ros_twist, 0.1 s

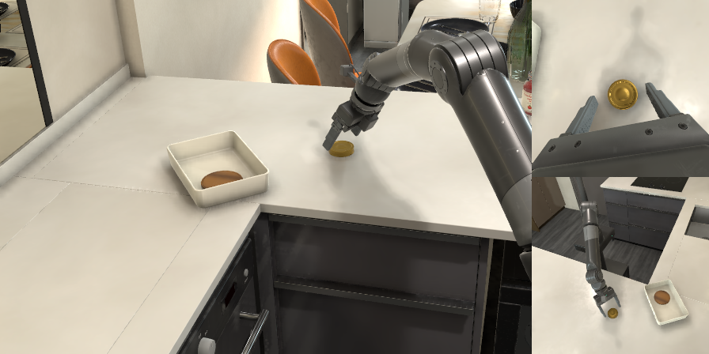R 556 -598 40, 46 -26 -85, -49 -87 0, 87. Camera 180 960 850, 30 -82 -49, -95 -31 -7

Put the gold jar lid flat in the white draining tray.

twist: {linear: {x: 0.018, y: -0.009, z: -0.056}, angular: {x: 0.00, y: 0.00, z: 0.00}}
gripper: {position: 0.087}
